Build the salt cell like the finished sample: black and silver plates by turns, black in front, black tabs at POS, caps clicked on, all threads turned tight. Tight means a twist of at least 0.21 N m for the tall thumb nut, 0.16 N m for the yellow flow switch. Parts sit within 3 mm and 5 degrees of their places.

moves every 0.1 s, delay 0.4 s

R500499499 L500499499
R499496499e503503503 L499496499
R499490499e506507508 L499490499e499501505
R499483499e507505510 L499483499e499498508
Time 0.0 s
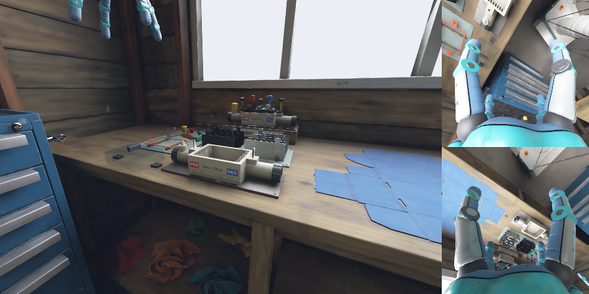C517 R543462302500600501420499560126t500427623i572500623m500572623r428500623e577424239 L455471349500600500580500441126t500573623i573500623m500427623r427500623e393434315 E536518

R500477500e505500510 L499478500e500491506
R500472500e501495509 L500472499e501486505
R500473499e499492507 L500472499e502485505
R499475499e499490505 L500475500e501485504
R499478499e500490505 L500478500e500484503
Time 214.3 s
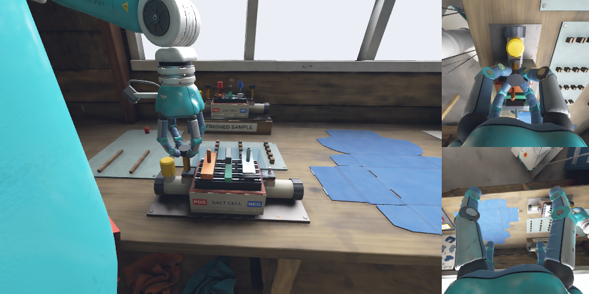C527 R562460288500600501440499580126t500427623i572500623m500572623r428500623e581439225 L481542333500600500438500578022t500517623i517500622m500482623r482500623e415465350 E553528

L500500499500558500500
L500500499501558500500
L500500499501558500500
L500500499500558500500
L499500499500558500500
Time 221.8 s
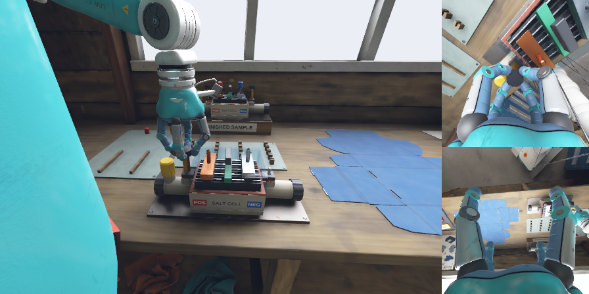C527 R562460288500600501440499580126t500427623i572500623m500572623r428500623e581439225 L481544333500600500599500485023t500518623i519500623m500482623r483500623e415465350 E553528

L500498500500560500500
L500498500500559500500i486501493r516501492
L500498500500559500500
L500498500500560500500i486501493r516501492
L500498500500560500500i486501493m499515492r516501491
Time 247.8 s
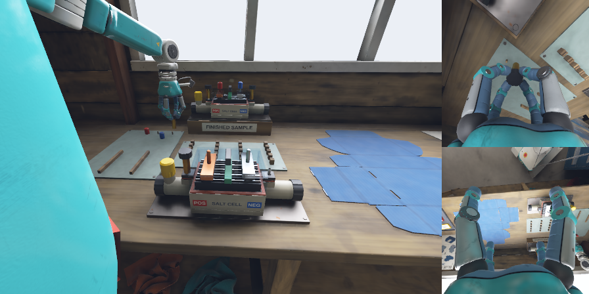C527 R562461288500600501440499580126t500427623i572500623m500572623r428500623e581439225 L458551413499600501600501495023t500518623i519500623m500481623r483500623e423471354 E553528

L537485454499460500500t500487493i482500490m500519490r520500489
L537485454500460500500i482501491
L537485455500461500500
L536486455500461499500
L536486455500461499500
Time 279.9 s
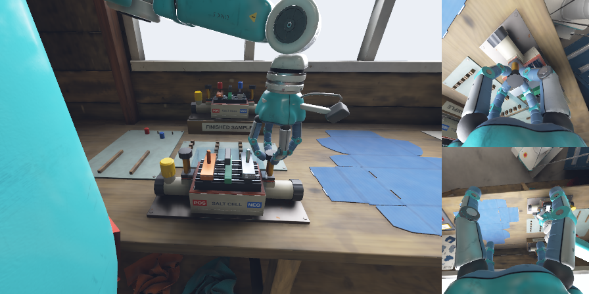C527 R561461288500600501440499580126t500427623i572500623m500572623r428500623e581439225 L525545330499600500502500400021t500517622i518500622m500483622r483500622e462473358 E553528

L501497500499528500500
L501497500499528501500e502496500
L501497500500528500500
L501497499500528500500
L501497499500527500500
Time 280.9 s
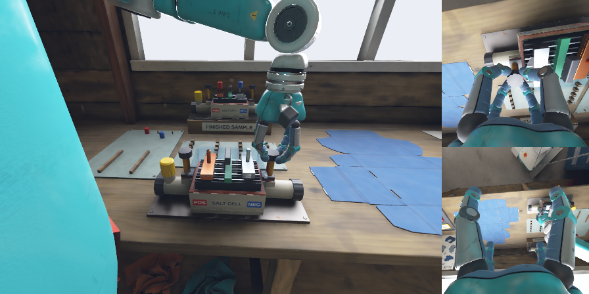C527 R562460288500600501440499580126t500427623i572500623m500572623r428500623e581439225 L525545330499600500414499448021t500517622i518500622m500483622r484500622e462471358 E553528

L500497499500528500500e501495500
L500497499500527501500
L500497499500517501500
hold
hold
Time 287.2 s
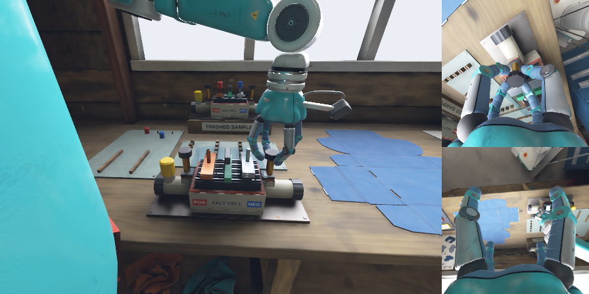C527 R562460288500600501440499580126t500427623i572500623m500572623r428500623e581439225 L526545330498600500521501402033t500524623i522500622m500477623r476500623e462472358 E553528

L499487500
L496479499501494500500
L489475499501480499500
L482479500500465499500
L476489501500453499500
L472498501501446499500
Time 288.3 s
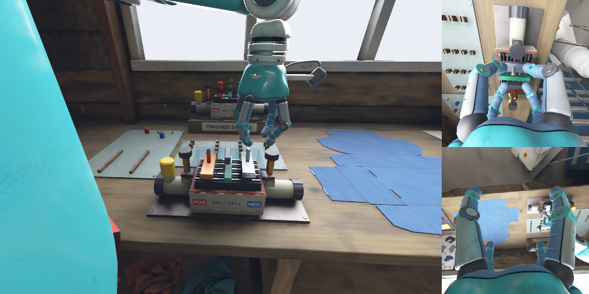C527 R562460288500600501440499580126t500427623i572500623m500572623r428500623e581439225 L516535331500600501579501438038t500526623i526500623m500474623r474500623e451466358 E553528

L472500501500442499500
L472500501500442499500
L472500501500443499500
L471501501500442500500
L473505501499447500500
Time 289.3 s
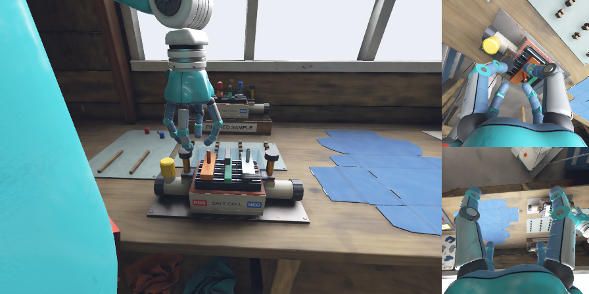C527 R562460288500600501440499580126t500427623i572500623m500572623r428500623e581439225 L485537333501600500509500600038t500526623i526500623m500474623r474500623e419458351 E553528

L500500500t500496500i495500500m500504500r504500500
hold
Lt500496500i495500500m500504500
Lt500496500i495500500m500504500r504500500
Lt500496500i495500500m500504500r504500500
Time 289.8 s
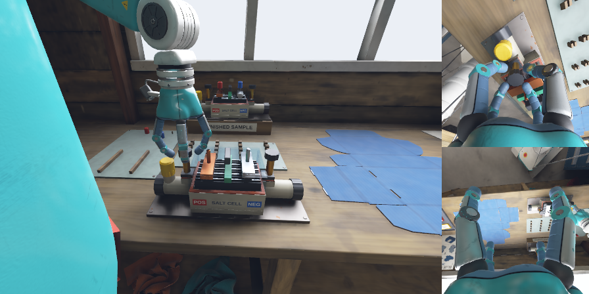C527 R562460288500600501440499580126t500427623i572500623m500572623r428500623e581439225 L481544333501600500480500598038t500526623i526500623m500474623r474500623e418458350 E553528

Lt500496500i495500500m500504500r504500500
Lt500501500i499500500m500505500r504500500
Lt500497498i494500497m500505498r505500498
Lt500486493i479500489m500519490r519500490
Lt500477487i468500478m500530479r530500480
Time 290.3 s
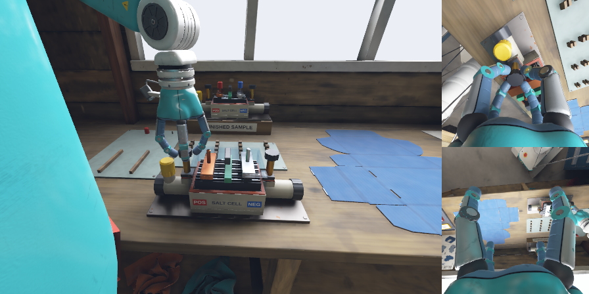C527 R561460288500600501440499580126t500427623i572500623m500572623r428500623e581439225 L481544333501600501480500598026t500519623i519500624m500480623r480500623e418458351 E553528

Lt500481490i472500483m500526484r526500484
Lt500481489i472500481m500527483r527500483
Lt500479487i469500478m500530480r530500480
Lt500477485i466500475m500532476r532500477
Lt500476484i465500473m500534475r534500475
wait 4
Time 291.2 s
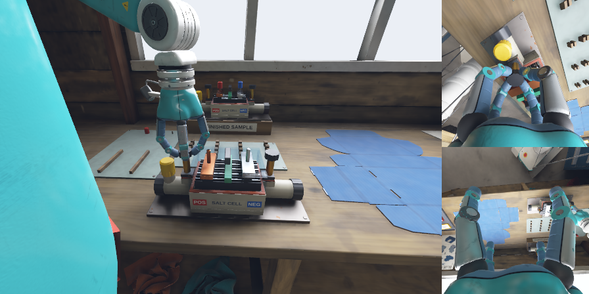C527 R562460288500600501440499580126t500427623i572500623m500572623r428500623e581439225 L481544333501600501480500598021t500517622i517500622m500482622r482500622e418459351 E553528

L499497499500514500500
L499497499500529500500
L500497499500535500500t500478487i468500477m500531479r531500479
L499497499500534500500t500476485i465500473m500534475r533500475
L499497499500532500500
L499497499500530500500
L499497499500528500500
L499497499500528500500
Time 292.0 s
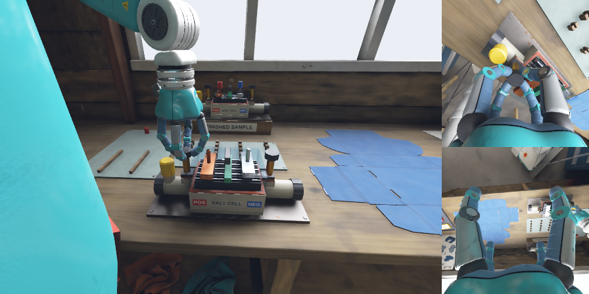C527 R562460288500600501440499580126t500427623i572500623m500572623r428500623e581439225 L481544333501600500514500599021t500517622i517500622m500482622r482500622e418459350 E553528

L499497499500528500500
L499497499501528500500
L499497499501528500500
L499497499500527500500
L499497499500520500500
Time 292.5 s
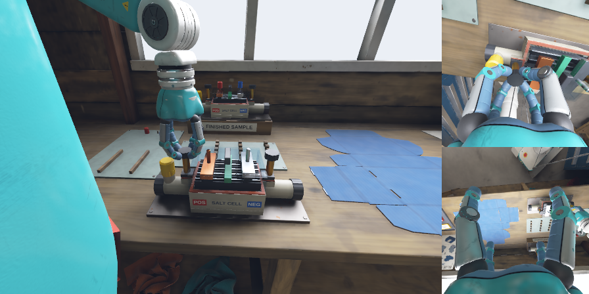C527 R562460288500600501440499580126t500427623i572500623m500572623r428500623e581439225 L481544333501600500569499573021t500517622i517500622m500483622r482500622e418459350 E553528

L499497499500513500500
L499497499500510500500
L499497499500510500500
L499497499500510500500e501496500
L499497499500510500500
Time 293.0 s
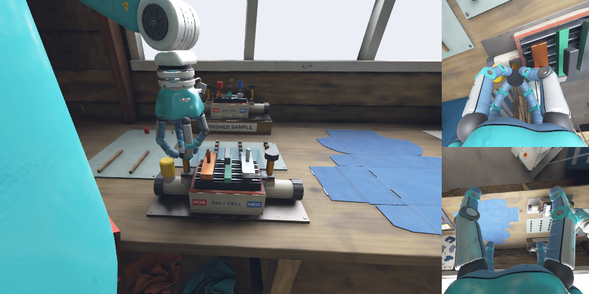C527 R562460288500600501440499580126t500427623i572500623m500572623r428500623e581439225 L481544333501600500592499539021t500517622i517500622m500483622r482500622e418459350 E553528

L499499499500499500500
hold
L499498499
hold
hold
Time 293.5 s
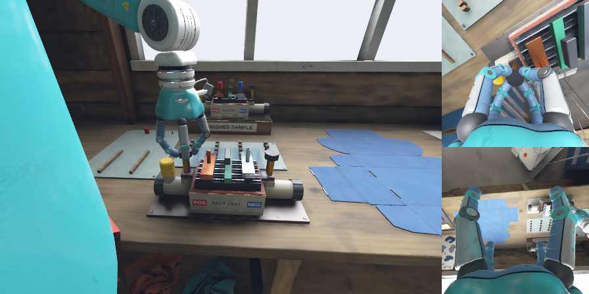C527 R561460288500600501440499580126t500427623i572500623m500572623r428500623e581439225 L481544333501600500598499522021t500517622i517500622m500483622r482500622e418458351 E553528

Lt500479488i469501479m500530480r530501480
Lt500491495i485500493m500514493r514500493
Lt500501500i501500500m500499500r499500500
Lt500502500i501500500m500498500r498500500
Lt500502500i502500500m500497500r498500500
Lt500503500i503500500m500497500r497500500
Lt500505500i507500499m500495500r495500500
Lt500505500
Li504500500m500496500
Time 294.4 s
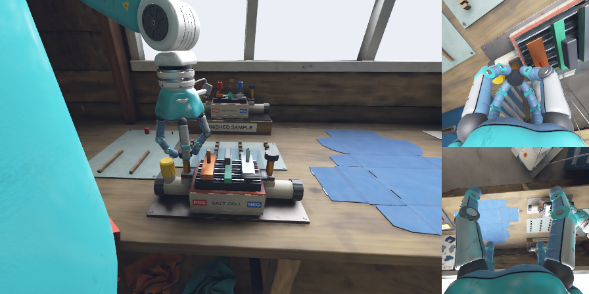C527 R562460288500600501440499580126t500427623i572500623m500572623r428500623e581439225 L481544333501600500597499526026t500520622i519500623m500481623r480500622e418458351 E553528

Lt500501501r498500501
L500498500t500501501
L500492500
L499485500
L494483507m500500501
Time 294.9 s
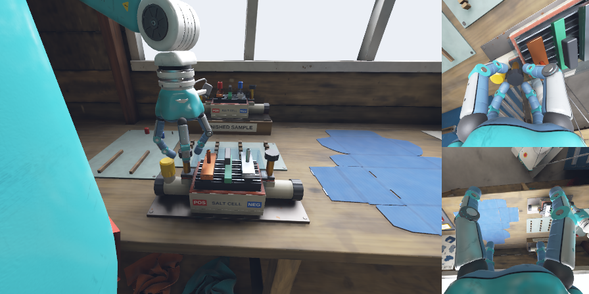C527 R562460288500600501440499580126t500427623i572500623m500572623r428500623e581439225 L481544333501600500597499526037t500526622i526500623m500475623r475500622e418458351 E553528

L489485517500499500500
L480489530500498500500
L473493542500497500500t500497500i498500500m500503500r503500500
L468496549500497500500t500497499i497500499m500505499r504500499
L467497550500497500500t500489496i486500495m500515494r515500494
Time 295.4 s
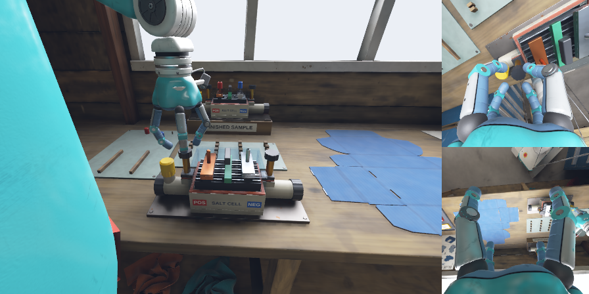C527 R562460288500600501440499580126t500427623i572500623m500572623r428500623e581439225 L479538337501600500596499526039t500526623i526500623m500474623r474500623e414454347 E553528

L467496551500497500500t500499500i498500500m500502500r501500500
L467496551500497500500t500493498i491500497m500510496r510500496
L467496551500497500500t500503502i504500503m500495503r495500503
L467496550500496500500i503500502r496500502
L467496551501496500500
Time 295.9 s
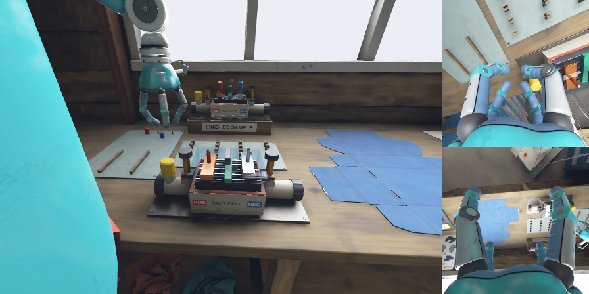C527 R561460288500600501440499580126t500427623i572500623m500572623r428500623e581439225 L463536363500600500595500532022t500519621i518500621m500483621r483500621e404447339 E553528

L467496551501497500500
L467496551501497500500m500499500
L467496551500497501500
L468496550500497501500
L470496548501497500500
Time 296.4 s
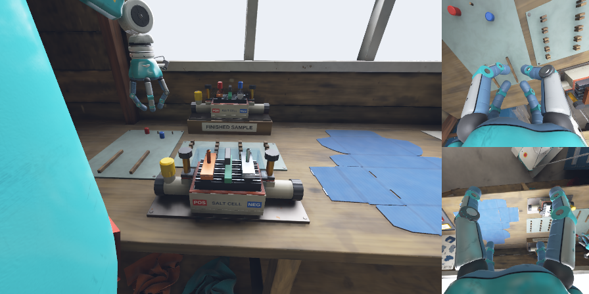C527 R562460288500600501440499580126t500427623i572500623m500572623r428500623e581439225 L445534391500600500592499538030t500522623i521500623m500479623r479500623e405448340 E553528

L474496541
L478496533501498500500
L484497523501498501500
L491498513
L495498506
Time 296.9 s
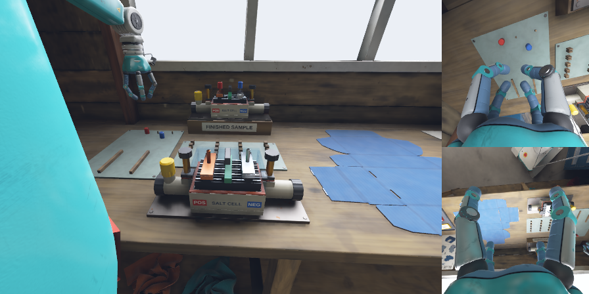C527 R562460288500600501440499580126t500427623i572500623m500572623r428500623e581439225 L430533415500600500590500543030t500522623i521500623m500478623r479500623e412456347 E553528

hold
L499498501
hold
hold
hold
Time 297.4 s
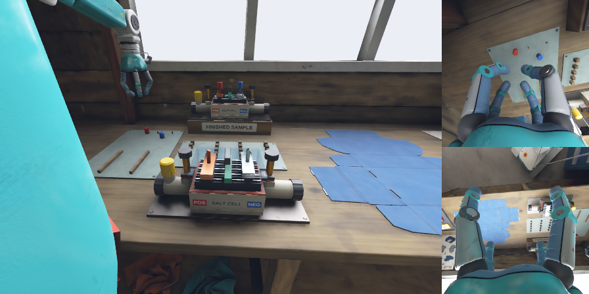C527 R562460288500600501440499580126t500427623i572500623m500572623r428500623e581439225 L424533424500600500590500544030t500522623i521500623m500478623r479500623e420465353 E553528

R499500499 L499500499
R499505499e500507500 L499505499e500505500
R500513500e500515501 L500513500e499515500
R500521500e502522501 L500521500e498524500
R500525500e504524500 L499526500e498527500
R500524499e503524500 L499524499e498526500
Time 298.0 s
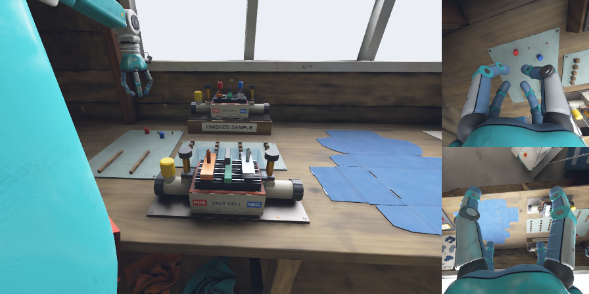C527 R561461288500600501440499580126t500427623i572500623m500572623r428500623e581439225 L424533424499600500590500544030t500522623i521500623m500478623r479500623e421465353 E553528

R499520499e502522501 L500520499e498524500
R499517499e501519501 L499516500e498520500
R499517499e501519501 L499517500e499520500
R499518499e501520501 L500518499e498521500
R499515500e500518501 L500515499e497521499
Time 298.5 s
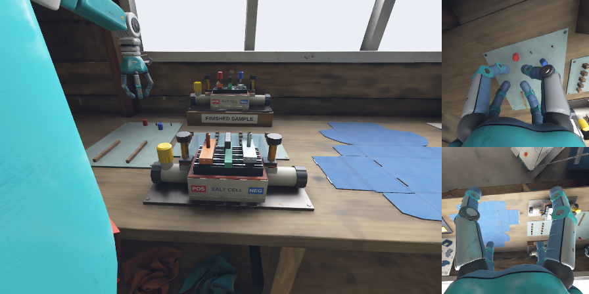C527 R562462288500600501440499580126t500427623i572500623m500572623r428500623e583441225 L424534424499600500590500544030t500522623i521500623m500478623r479500623e420468353 E553528

R499507500e499511501 L499507500e498514499
Le500506500
hold
R499499499 L500499499
hold
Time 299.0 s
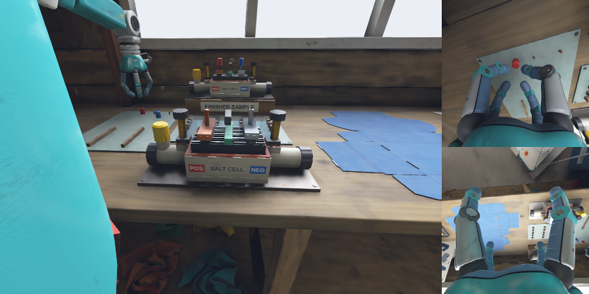C527 R561461288500600501440499580126t500427623i572500623m500572623r428500623e583439225 L424533424499600500590500544030t500522623i521500623m500478623r479500623e419467352 E553528

hold
L499503498
L499508497500499499500
L499515497
L500522498
L500523499
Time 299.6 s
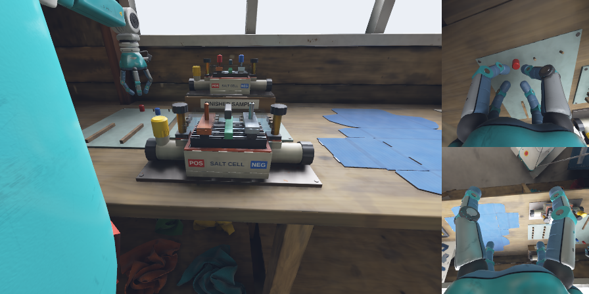C527 R561459287500600501440499580126t500427623i572500623m500572623r428500623e583439225 L424531424499600500590500544030t500522623i521500623m500478623r479500623e419466352 E553528

L500519500
L500513500
L500510499
L499505500
hold
